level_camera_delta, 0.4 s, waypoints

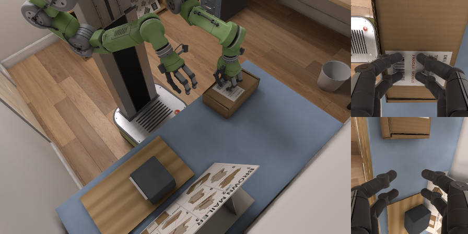R -29 773 599, 41 82 -39, 59 -57 -57, 39, tips 19 -28 147, 18 28 147, -18 28 147, -18 -28 147. L 141 861 678, 2 100 -2, 72 -2 -69, 22, tips 18 18 146, 18 -19 147, -18 -19 147, -18 18 146. Base. Camera 939, -8 85 52, 100 9 0

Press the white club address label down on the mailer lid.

R499500501500500500501t500500500i500500500m500500500r500500500 L498508501t500501501i500500500m500500500r500502501 B500500500
